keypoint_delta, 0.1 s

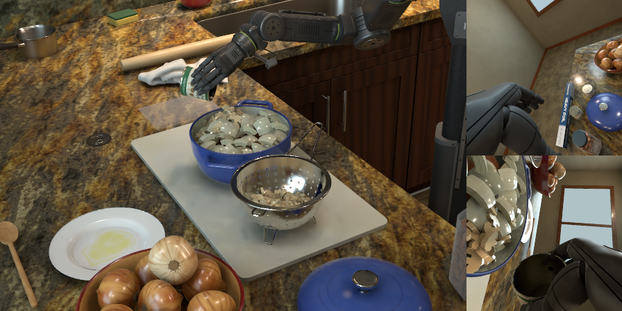R -104 702 1482, -76 64 10, -25 -14 -96, 60, tips 15 5 105, 18 78 106, 3 77 105, -11 76 102, -23 73 92. L 364 290 1098, 0 100 0, 30 0 95, 81, tips 13 10 103, 18 -89 104, 3 -90 105, -11 -90 102, -24 -88 86. Camera 890, -3 52 85, 100 5 0

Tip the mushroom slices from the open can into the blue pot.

R500500500496498486504502514t500533494i500484500m500488499r500496500 L500500500
